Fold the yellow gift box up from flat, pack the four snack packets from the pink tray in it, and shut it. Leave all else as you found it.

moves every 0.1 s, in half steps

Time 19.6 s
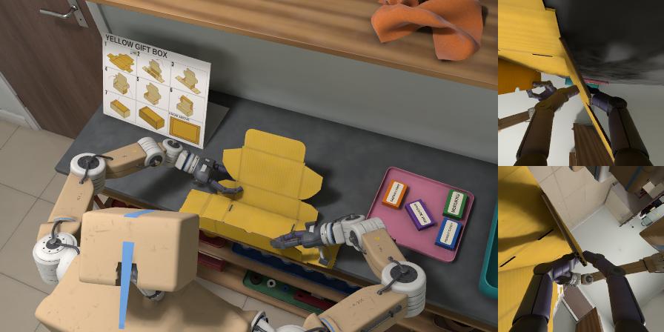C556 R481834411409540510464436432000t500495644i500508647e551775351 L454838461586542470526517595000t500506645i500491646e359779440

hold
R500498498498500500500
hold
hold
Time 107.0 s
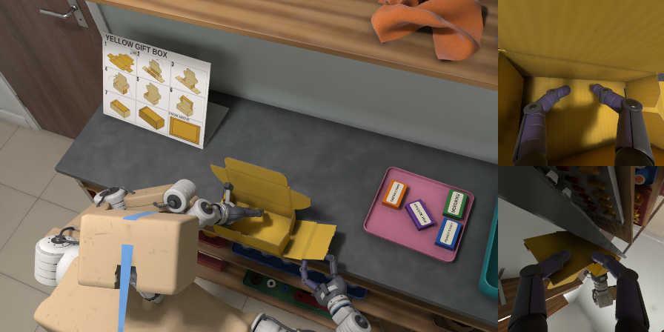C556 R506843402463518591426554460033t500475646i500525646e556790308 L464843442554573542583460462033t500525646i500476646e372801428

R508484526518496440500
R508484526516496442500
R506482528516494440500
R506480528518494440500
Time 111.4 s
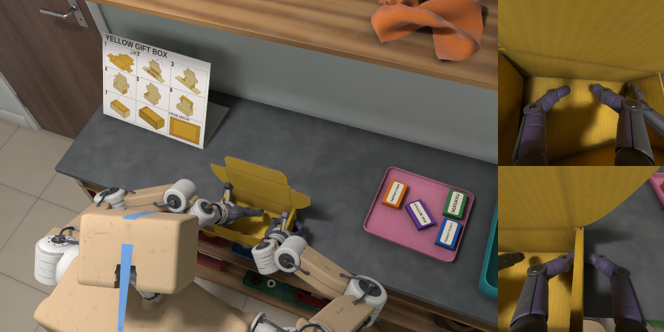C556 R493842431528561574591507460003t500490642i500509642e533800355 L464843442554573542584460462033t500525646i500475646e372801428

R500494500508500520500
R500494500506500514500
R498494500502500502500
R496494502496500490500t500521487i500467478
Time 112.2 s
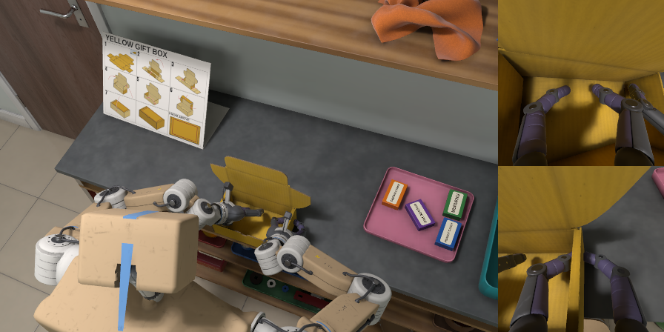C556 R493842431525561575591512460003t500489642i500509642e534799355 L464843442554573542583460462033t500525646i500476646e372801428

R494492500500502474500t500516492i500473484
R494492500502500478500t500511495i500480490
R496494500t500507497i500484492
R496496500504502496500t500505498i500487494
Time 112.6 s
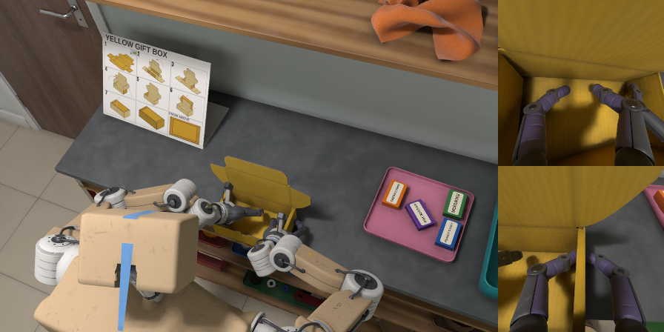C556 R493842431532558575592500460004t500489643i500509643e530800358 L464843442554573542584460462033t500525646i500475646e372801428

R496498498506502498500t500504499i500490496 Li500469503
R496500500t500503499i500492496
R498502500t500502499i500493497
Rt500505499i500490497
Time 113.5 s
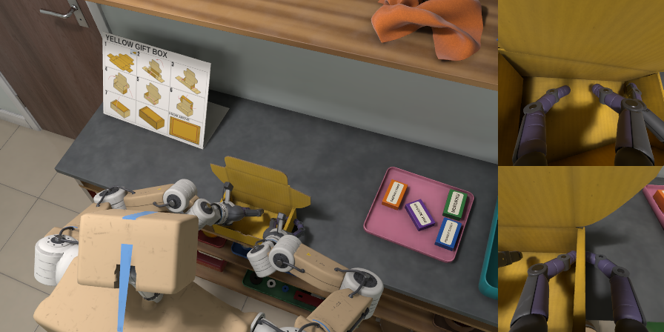C556 R493842431533557575592501460005t500488644i500510644e531799359 L464843442554573542583460462033t500525646i500475646e372801428

R510494502t500509496i500484493 L506472502500496498500
R524494506504502496500t500510496i500484493 L516450506502496498500
R540494510t500512495 L524436506504496496500i500485500
R542496508t500509496i500488495 L530432506504498494500i500514499
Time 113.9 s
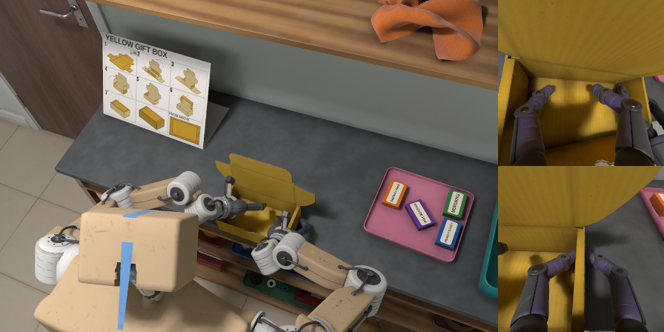C556 R498842433534556576591500459004t500488644i500509644e534796359 L467835443554572544584459464062t500525646i500447649e379799429

R542496506t500508497i500490496 L532428508502498490500i500525498e536454516
R544498508t500503499i500496499 L530426510502498486500i500525497e518444528
R542498510 L524432510502496482500e504454524
R542496510t500504499i500494498 L512456506i500507499
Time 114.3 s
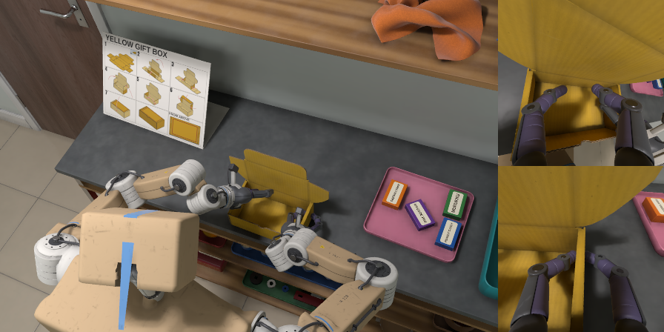C556 R507842435534556576591500459005t500488645i500510645e539786360 L474820446560566546580452464037t500525646i500472647e384789433

R540496508502502500500t500506498i500492497
R524496504t500508497i500489496
Rt500504498i500495498 Li500501500
Rt500505498i500493497
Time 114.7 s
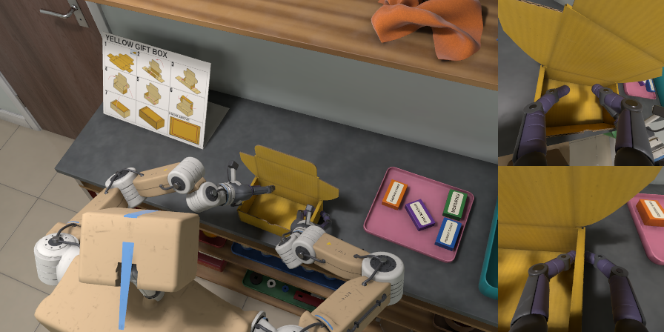C556 R513842436534556575591500458005t500488645i500509645e542781360 L475818446561565546579450465034t500525646i500474647e384788433

Rt500507497i500491496
Rt500504498i500495498
B505499500
B514497500
Rt500505498 B524494500
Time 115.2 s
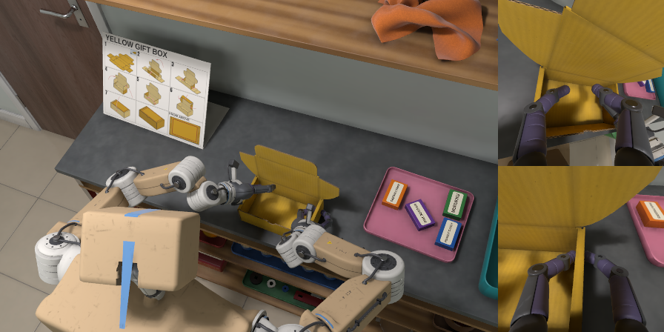C556 R514841438535555576591500458006t500487645i500509645e543781362 L476818448561564546579450465034t500525646i500475647e386788435

R502498504 L502500502 B531492500
B535491500
B537491501
R496496496t500507498i500492497 B535492501
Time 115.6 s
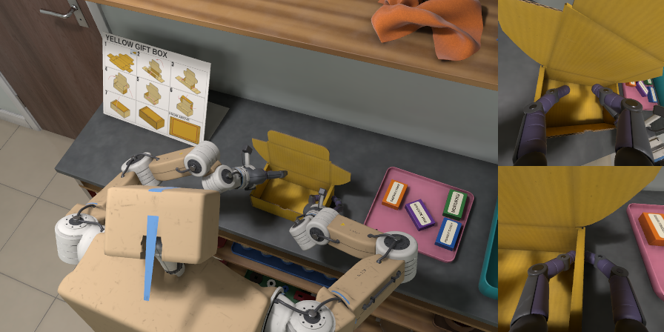C556 R524842450534556576591500459005t500487645i500509645e552781373 L485818460561565546579450465034t500525646i500475647e395788447

Rt500508497i500490496 L498496496500500498500 B531493500
Rt500506498i500492498 B524494500
Rt500508497i500490496 L496496496 B514497500
Rt500509496i500488495
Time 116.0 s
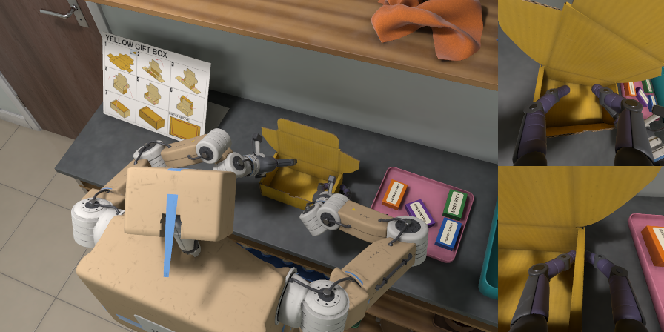C556 R530842458534556576591501459005t500488645i500509645e559781381 L491819468561564546579450465034t500525646i500475647e400789455

Rt500511495i500486493
Rt500512494i500484492
Rt500510496i500486494
Rt500506498i500493497
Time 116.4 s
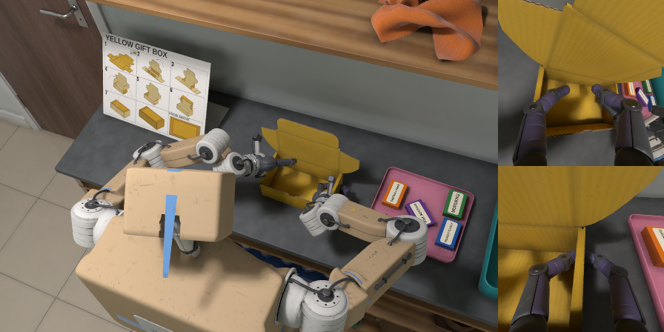C556 R530842458534556576591500459004t500488645i500509645e559781382 L491818468561564546579450465034t500525646i500475647e400789455

Rt500504498i500495498
hold
hold
R498496498500500500500t500503499i500497499 L490490502466480482500t500499500i500501500e482476516
Rt500501500i500499500 L482484506432460466500e460458530
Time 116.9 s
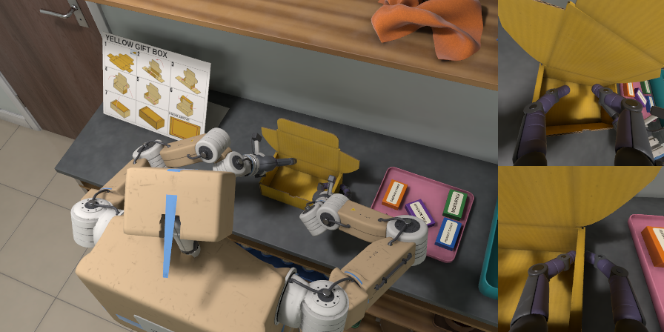C556 R530842458534556576591501459006t500487645i500510645e559781382 L491818468562565544578444473034t500525646i500475647e399787456

Rt500498500i500502500 L476480510416450462500e450452532
R496492498502500502500t500496500i500504500 L476478510412450466500i500501500e454468522
R496472498508502514500t500489500i500512500 L476478510410446470500e462472516
R496450496514504526500t500477500i500526500 L476478510410444476500e466468514
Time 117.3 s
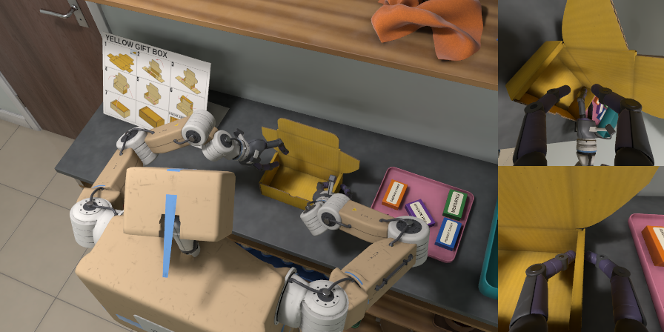C556 R529840458532556576591505458015t500483645i500514645e560780381 L486815470566571525558431542032t500524646i500476647e390779461

R496434490520504534500t500468501i500534501 L478478508412446482500e472466512
R500428484522506540500t500468501i500535501 L478478510412444486500e478472510
R516434472518514554500 L480478510412442490500e484476508
R532442462512524570500 L480478514412440494500e488484504
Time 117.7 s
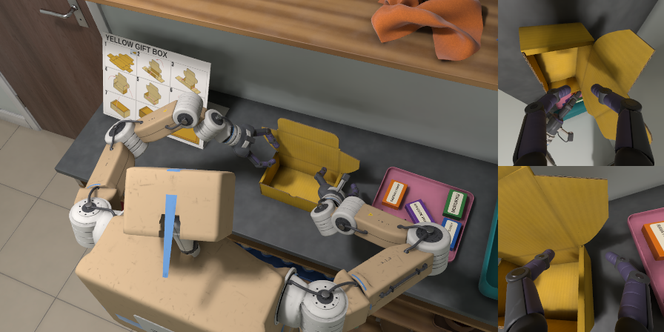C556 R530826455521553582581538455087t500447647i500551647e569773371 L482811472567574506523472593031t500524646i500476647e384773463

R546458456502536578500 L484478514416444496500e490480504
R556470452492546582500e530474440 L484480514414442498500e492482504
R558480452486554580500e520470456 L484480516414444500500e494480502
R558480452482564578500e516460470 L484480516410442500500e494482506
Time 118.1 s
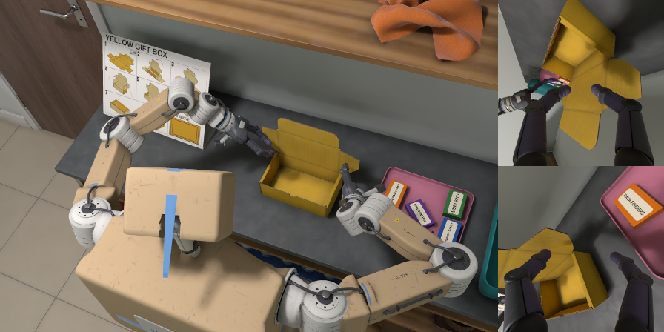C556 R540820445512563577532571437095t500444646i500555647e576768357 L479807475570571489482532593031t500524646i500476647e382770464

R554480456482572574500e508456488 L486480518410444502500e500490502
R552480460480576568500 L488480520410446504500e504490500
R550480464482578562500 L490480518410448506500e510494500
R548478464482584558500e498440504 L490478518408448506500e508498500
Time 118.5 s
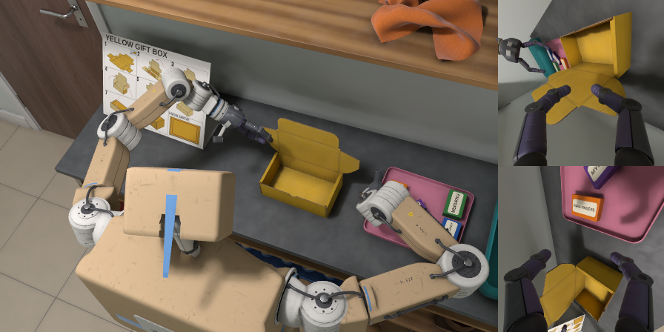C556 R551817436512578562459561432095t500444646i500555647e578759353 L477803479575560474452578540031t500524646i500476647e382768465

R544478466482586552500e496422508 L492480518408452508500e514496498
R544476466484590548500e490414508 L494478520406454508500e516492498
R544478466486594546500e484418508 L498478518402456508500e522496498
R540478468488590540500e484432508 L500480516408460508500e524502498
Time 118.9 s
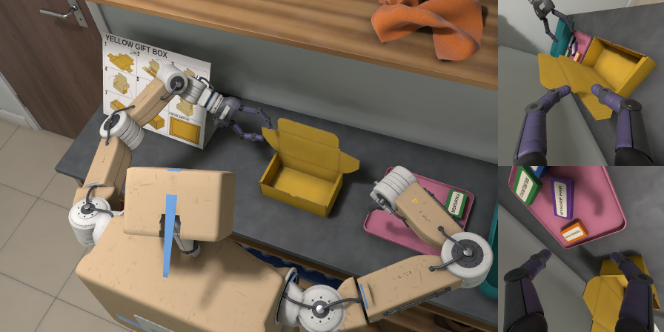C556 R561813429515588544409531471095t500444646i500555647e577743353 L477798483583544465445577467031t500524646i500476647e384767464

R526484478492562524500e488458510 L500486510438474506500e520502498
R510490490496526510500 L498492502474490502500
hold
hold
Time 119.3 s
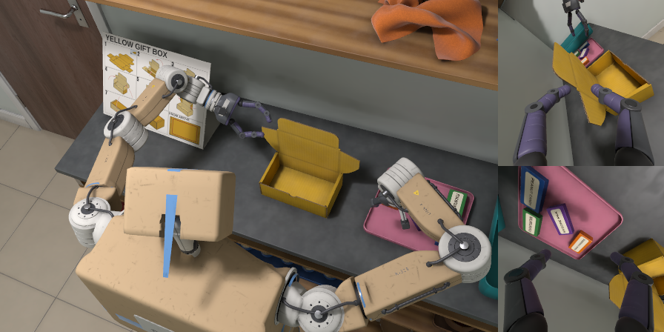C556 R564811426516592537402519496095t500444646i500555647e575738353 L477796485586536463449562441031t500524646i500476647e386767464

hold
hold
hold
L496498492
R498498498
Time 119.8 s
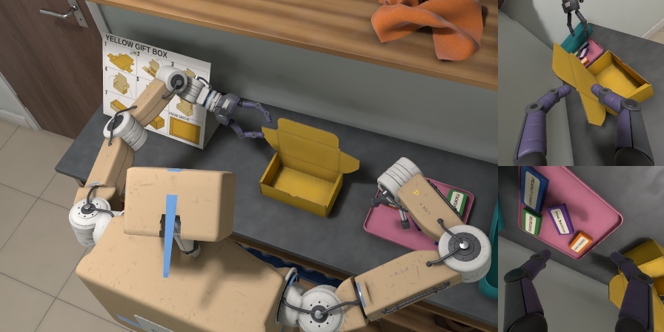C556 R564812426516592537402519496095t500444646i500555647e575738353 L477796485586536463449562441031t500524646i500476647e386768464

hold
L498498496
hold
R506494494498518506500e494488508 L500494500482492502500
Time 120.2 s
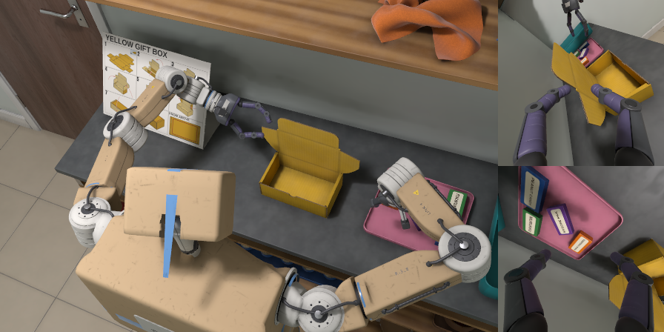C556 R564812426516592537402518497095t500444646i500555647e575738353 L477797485586536463449562440031t500524646i500476647e386768464

R520486482496554518500e488472510 L504486506444480504500e518500500
R532480474494584526500e484460510 L506480514412472506500e526500498
R536478470494596528500e482460510 L508476518400472508500e536498496
R530480474494582524500e486474512 L508480514416478506500e536500494
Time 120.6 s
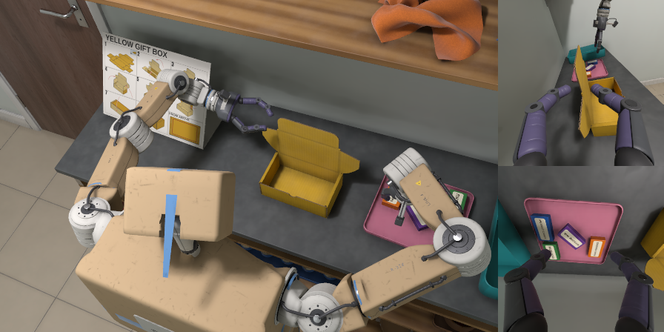C556 R570809421517595525411504545095t500444646i500555647e573731354 L479793488591520463459519411031t500524646i500476647e390768464

R514488484496544512500 L504486504454488502500e522502496
L498494496e510502498
hold
hold
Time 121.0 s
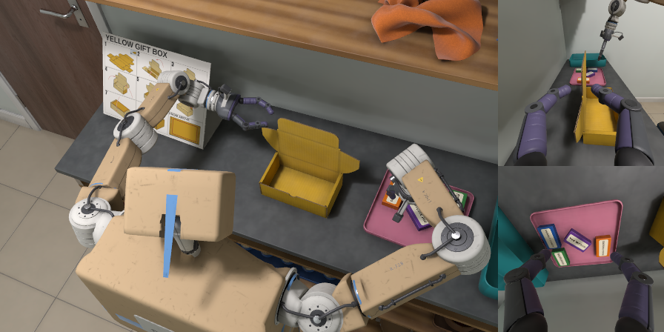C556 R572808419516597520421500561095t500444646i500555647e572730354 L479792489592513464464500407031t500524646i500476647e392768463

R536526520506498504500t500506500i500496500
R576556540514496508500
R596570546516494504500i500495500
R598570546518490496500i500495500
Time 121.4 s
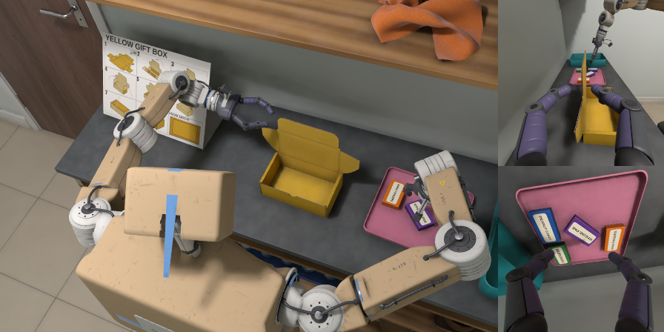C556 R587819428511595528419493558085t500449646i500551647e574738355 L480792489592514464464500407031t500524646i500476647e392768463

R594568546520484488500i500495500
R594566544520480482500t500496500i500499500
R586560538516478478500t500507500i500486500
R570550532514480476500t500503500i500498500
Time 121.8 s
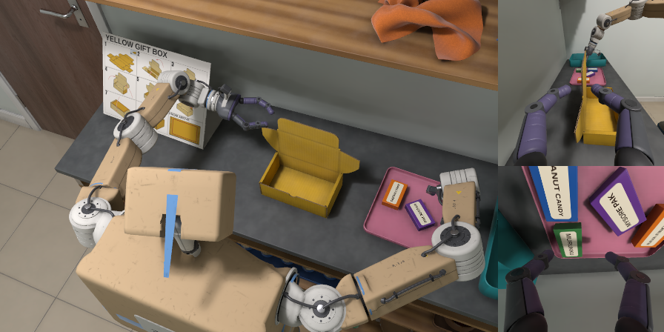C556 R606833437517590540411496546076t500451647i500544647e575748359 L480792489592514464464500407031t500524646i500476647e392768463

R540528518510486482500t500510499i500487499
R514508506t500500499i500505500
Rt500499500
Ri500507500
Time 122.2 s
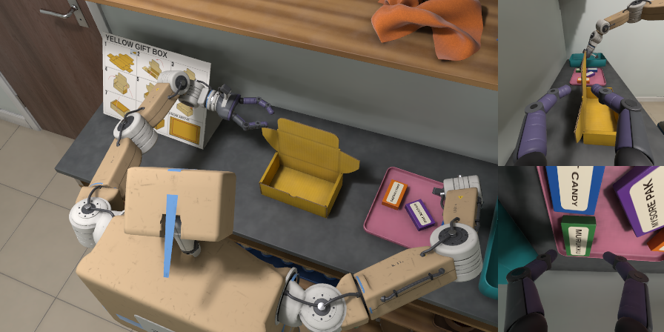C556 R610836439520588544409500542075t500454646i500545647e575752360 L479792489592514464464500407031t500524646i500476647e392768463

hold
R498500498t500506500i500494500
R496514498t500512500i500488500
R496530498i500488500
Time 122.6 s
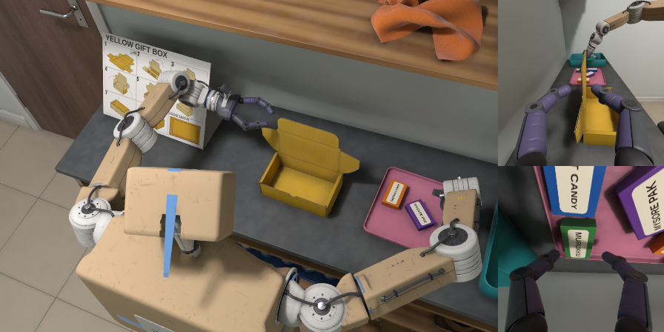C556 R610838439520588544409500542062t500461646i500539647e576753361 L479792489592514464464500407031t500524646i500476647e392768463

R496532498t500512500i500488500
R496526498
R496512498t500504499i500494499
Rt500507498i500490497
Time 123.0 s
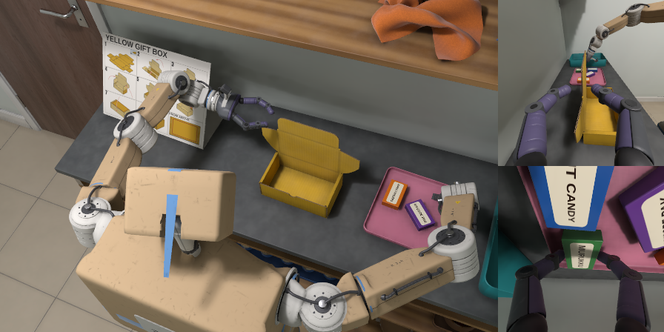C556 R610843439520588544409500542047t500468646i500531647e575756362 L480792489592514464464500407031t500524646i500476647e392768463

Rt500507498i500488497
Rt500509498i500487497
Rt500510498i500486497
Rt500511498i500485497
Rt500512498i500484497
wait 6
R496466498
R492438498500502502500
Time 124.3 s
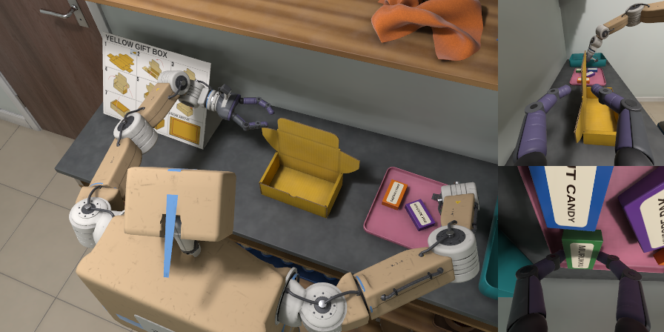C556 R610841439520588544409500542044t500470646i500531647e575755361 L480792489592514464464500407031t500524646i500476647e392769463

R462428500496502508500
R424438500490502514500
R396454502486502516500
R382466503484500518500
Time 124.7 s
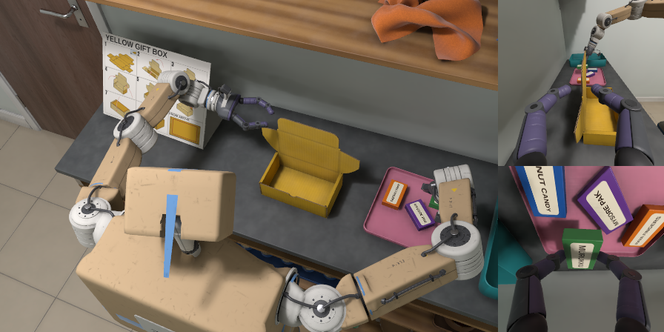C556 R597829439514591539410495543044t500470646i500531647e575747360 L479792489592513464464500407031t500524646i500476647e392768463

R374474503482498516500e476468542
R372476505482498514500
R372474507484496508500
R374476507486494506500
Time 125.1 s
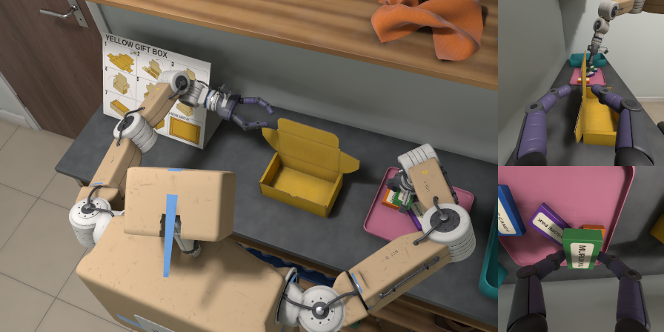C556 R574825440506595530410492543044t500470646i500531647e570741368 L479792489592513464464500407031t500524646i500476647e392768463

R374478509488492502500
R370480515490492500500
R372482521494492500500
R376484525498494500500e440484564
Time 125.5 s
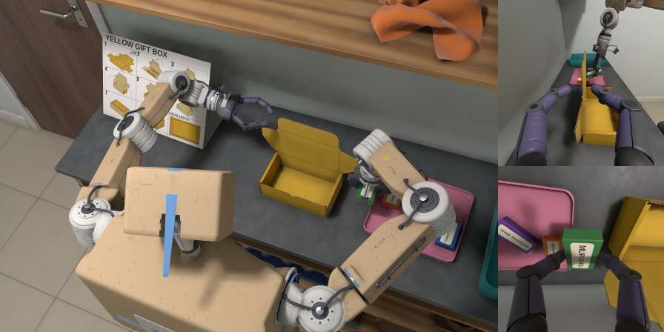C556 R545821443504597523408494539044t500470646i500531647e562738379 L479792489592513464464500407031t500524646i500476647e392768463

R380488531504498498500e434488564
R382492537508500498500e428496564
R380500545510504498500e420504564
R384504551514506496500
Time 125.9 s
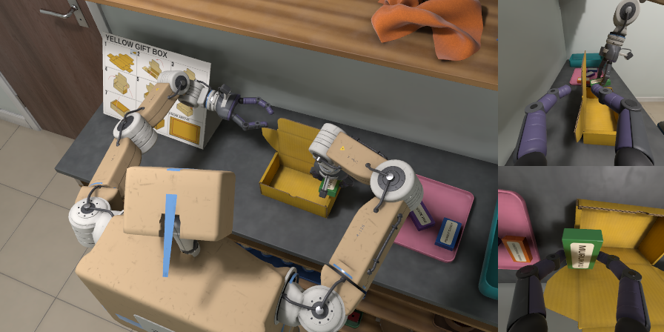C556 R520820451506596526408495539044t500470646i500531647e547736392 L479792489592513464464500407031t500524646i500476647e392768463

R396508550518506492500
R404510550520506488500
R414512548522506484500
R426510542522506480500
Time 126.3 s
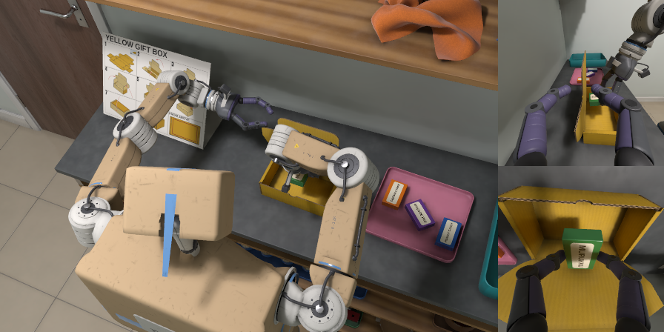C556 R500823463515591538409497542044t500470646i500531647e526739403 L479792489592513464464500407031t500524646i500476647e392768463

R452506526516504486500
Rt500510497i500483495
hold
hold
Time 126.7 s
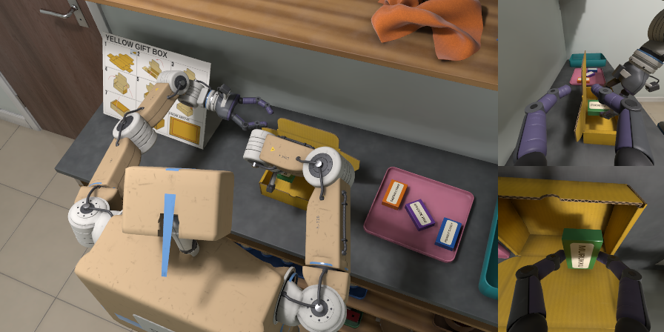C556 R494824467521588543410500544044t500469646i500530646e517741406 L479792489592513464464500407031t500524646i500476647e392768463

hold
hold
R502498498
R506498496
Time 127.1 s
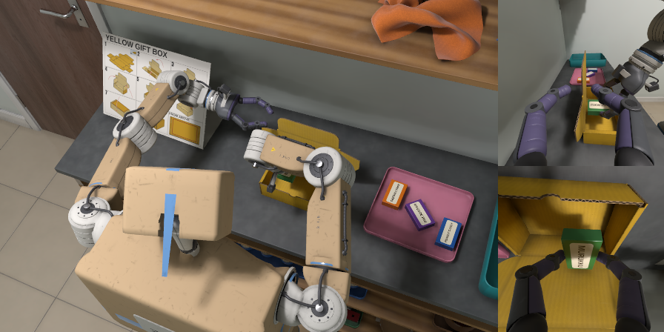C556 R494824467521588543410500544044t500469646i500530646e517741406 L479792489592513464464500407031t500524646i500476647e392768463

R506498496
hold
hold
R500532496
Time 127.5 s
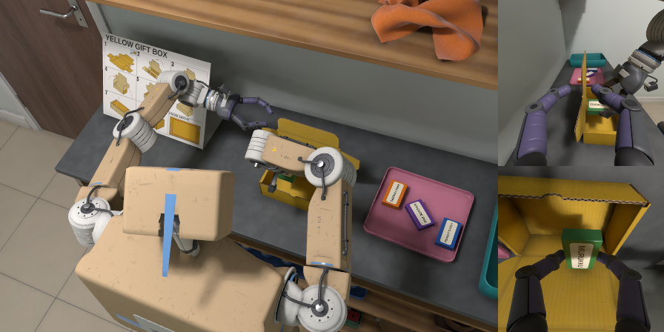C556 R494824467521587544410500544044t500469646i500530646e517741406 L479792489592513464464500407031t500524646i500476647e392768463

R498566496e490542510
R498578498e488552510
R500566498e488546510
R502548496
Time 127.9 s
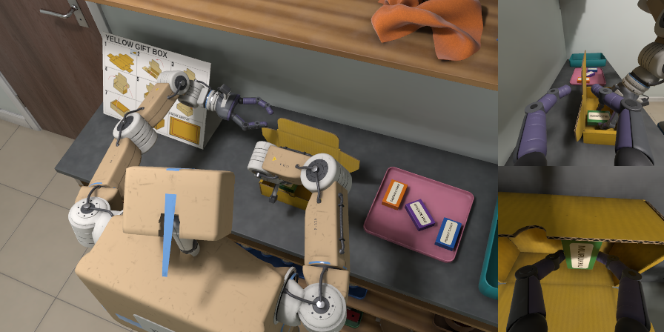C556 R494840467522588543410500544044t500469646i500530646e515750407 L479792490592513464464500407031t500524646i500476647e392769463

R500530496
R500516496
hold
hold
hold
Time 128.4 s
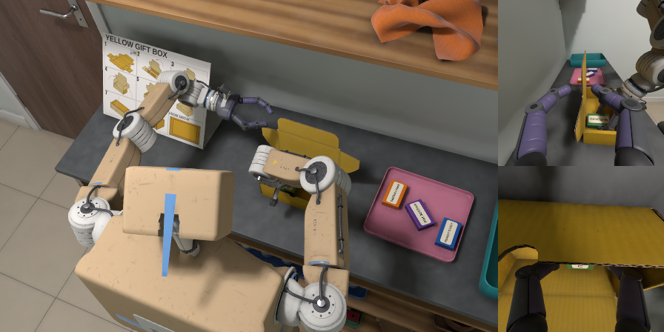C556 R494843467521588543410500544044t500469646i500530646e515753408 L479792489592513464464500407031t500524646i500476647e392768463

Rt500506499i500492499
R500492496t500499500i500499500
R502470496t500498500i500502500
R506444494t500496500i500504500
R520422490496498500500t500490500i500511500
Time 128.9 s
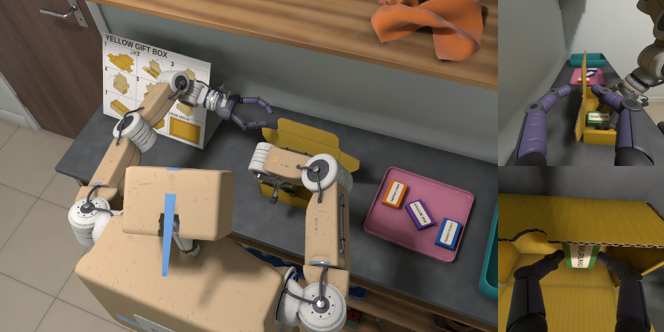C556 R494838467521587544410500544049t500466646i500532647e516750407 L479792490592513464464500407031t500524646i500476647e392768463

R540414482490496500500t500485500i500516500
R574432472478490502500t500489500i500512500
R606462462468484506500e586464468
R626482455466482510500e596476460
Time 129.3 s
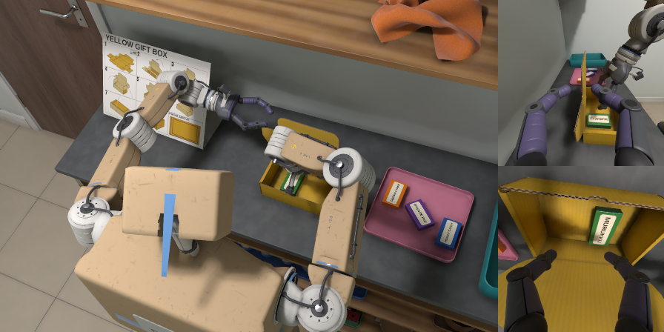C556 R505825462518592535408503539075t500453646i500545647e530739402 L479792489592513464464500407031t500524646i500476647e392768463

R630488455468482512500
R626494457476484514500
R626500461482488514500
R628514465486494508500
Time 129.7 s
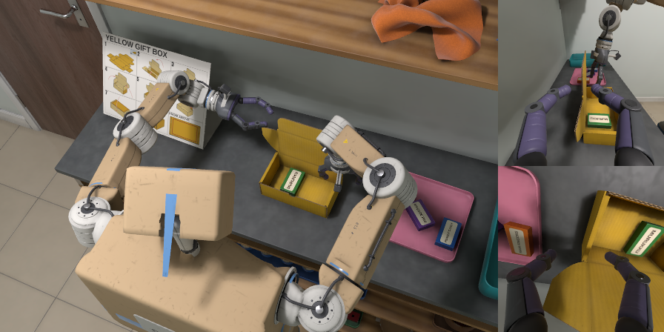C556 R534824453505598517403500526076t500453646i500546647e548738392 L479792489592513464464500407031t500524646i500476647e392768463

R628524471490500502500
R618532481494510500500
R612536489496522498500
R598536498500530498500
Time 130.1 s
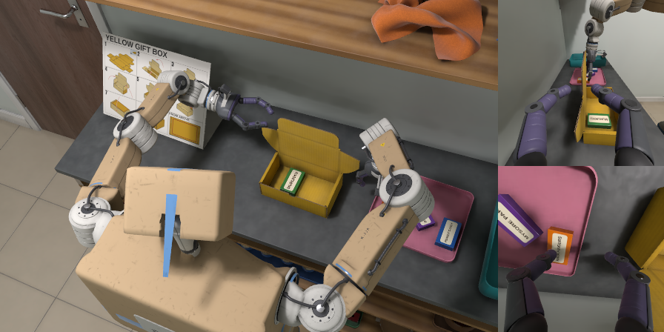C556 R560831449504599511405500532076t500453646i500546647e555743389 L479792489592514464464500407031t500524646i500476647e392768463

R580528504504534498500
R548516504504524498500
R514504500
R498498498
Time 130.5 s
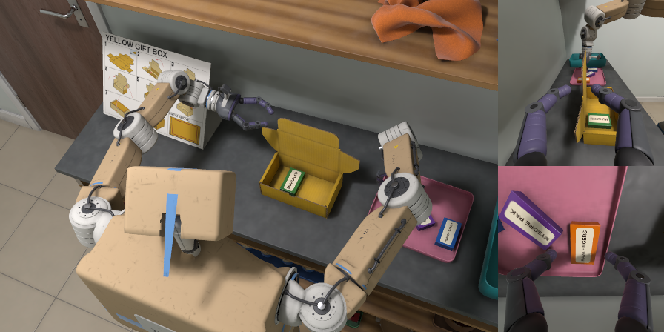C556 R572835450506599512412500547076t500453646i500546647e555748390 L479792489592514464464500407031t500524646i500476647e392768463

hold
R498500496t500506500i500494500
R498516498t500512500i500488500
R496532498t500512500i500488500
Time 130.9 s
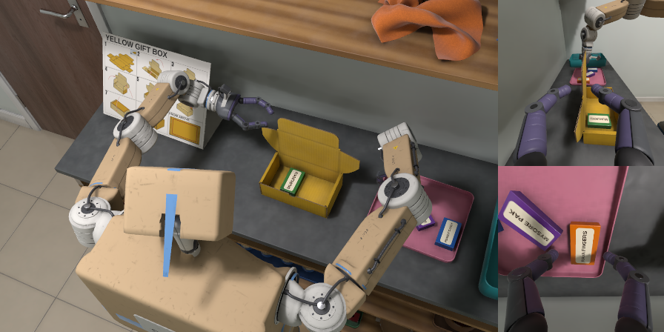C556 R572837450506599512412500547067t500458646i500542647e555749390 L479792489592513464464500407031t500524646i500476647e392768463

R496534498t500512500i500488500
R498524496
R498512494t500503499i500494499
Rt500506499i500490498
